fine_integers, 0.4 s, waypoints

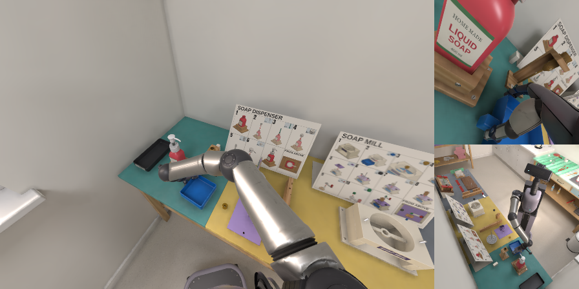R 534 30 34, 0 0 -100, 53 -85 0, 69, tips 13 0 105, 20 79 105, 5 83 105, -9 35 49. Base. Head -12 46. Camera 131 -17 682, 68 -14 -72, -20 -98 0
53367,3016,3422,30151,8723,31,6862,1329,-48,10487,1998,7895,10534,524,8252,10518,-862,3488,4925,0,0,0,-2023,7999

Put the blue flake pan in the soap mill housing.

53396,2999,10570,29692,10336,-76,5379,1483,3466,10131,1888,5983,10521,500,6355,10411,-862,3588,4725,-6,-6,0,-2016,7998
